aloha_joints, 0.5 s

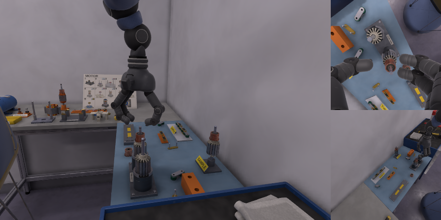R joints 137 39 -119 132 -69 28 48, 558 -174 209, 1 0 -100, -66 75 0, 47, tips 0 -36 158, 15 34 160, -15 34 160. Torso joints 596. Base. Camera 372 -700 417, 46 84 -28, 88 -47 4
[2.398, 0.678, -2.071, 2.299, -1.200, 0.494, 0.829, 0.31, 0.000, -0.036, 0.158, 0.015, 0.034, 0.160, -0.015, 0.034, 0.160, 0.596, 0.000, 0.000, 0.000]

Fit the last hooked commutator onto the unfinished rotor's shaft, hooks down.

[2.284, 0.460, -2.004, 2.237, -1.108, 0.435, 1.016, 0.31, 0.000, -0.036, 0.158, 0.015, 0.034, 0.160, -0.015, 0.034, 0.160, 0.595, 0.000, 0.000, -0.001]
